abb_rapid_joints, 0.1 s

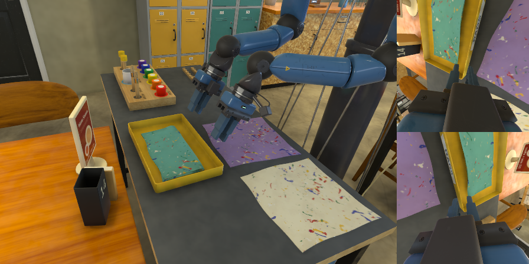R joints -15 -6 97 -7 -64 -74, 488 -133 90, 47 1 -88, 88 0 47, 20. L joints -30 -1 91 -15 -67 -57, 487 42 90, 46 0 -89, -89 -1 -46, 20. Torso joints 802. Base. Camera 821 587 509, -37 -75 -54, -91 41 5
T_ROB_R: MoveAbsJ [-15.0,-6.4,97.0,-7.4,-63.6,-73.5], vmax, fine, tool0;
T_ROB_R: g_MoveTo 20.2;
T_ROB_L: MoveAbsJ [-29.9,-0.9,91.3,-14.7,-66.7,-56.7], vmax, fine, tool0;
T_ROB_L: g_MoveTo 20.2;
Set_torso [801.7];
Set_base [0.0,0.0,0.0];

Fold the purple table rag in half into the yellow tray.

T_ROB_R: MoveAbsJ [-16.8,-9.5,101.6,-5.9,-72.5,-71.8], vmax, fine, tool0;
T_ROB_R: g_MoveTo 56.2;
T_ROB_L: MoveAbsJ [-30.9,-3.8,96.2,-10.7,-74.9,-58.2], vmax, fine, tool0;
T_ROB_L: g_MoveTo 56.2;
Set_base [0.0,0.1,0.0];
